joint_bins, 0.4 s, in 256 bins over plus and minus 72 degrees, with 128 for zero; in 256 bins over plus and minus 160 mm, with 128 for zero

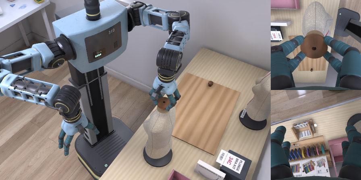R joints -22 111 30 113 110 -88 -57, 409 -347 1185, 0 0 -100, 0 100 0, 112, tips 19 -66 131, 19 66 131, -19 66 131, -19 -66 131. L joints 105 6 -88 66 102 -99 77, 507 -12 1217, 0 0 -100, -96 -27 0, 35, tips 19 21 130, 19 -30 131, -19 -29 131, -19 23 131. Torso joints 823. Base. Camera 924 -525 1996, -51 45 -74, 66 75 0

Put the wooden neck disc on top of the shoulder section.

128 128 128 128 128 128 128 255 128 128 128 128 128 128 128 128 128 128 128 128 127 128 127 130 127 129 128 47 128 128 128 128 128 128 128 128 128 128 128 128 128 128 128 128
